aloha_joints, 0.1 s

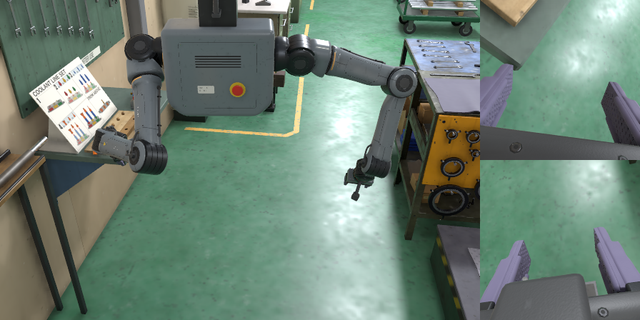R joints 11 79 -119 98 63 -16 86, 145 -517 736, 67 -6 -74, -15 -99 -5, 70. L joints -51 -10 46 127 -55 -22 -136, 196 379 818, 66 -7 -74, 26 -91 32, 94. Torso joints 456. Base. Camera -1359 -101 1791, 84 3 -53, 3 -100 -1
[-0.886, -0.170, 0.795, 2.223, -0.961, -0.375, -2.376, 1.00, 0.192, 1.387, -2.083, 1.708, 1.098, -0.280, 1.496, 0.75, 0.456, 0.000, 0.000, 0.000]

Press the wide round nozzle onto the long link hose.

[-0.886, -0.171, 0.795, 2.223, -0.961, -0.375, -2.376, 1.00, 0.192, 1.387, -2.083, 1.708, 1.098, -0.279, 1.496, 0.75, 0.456, 0.000, 0.000, -0.009]
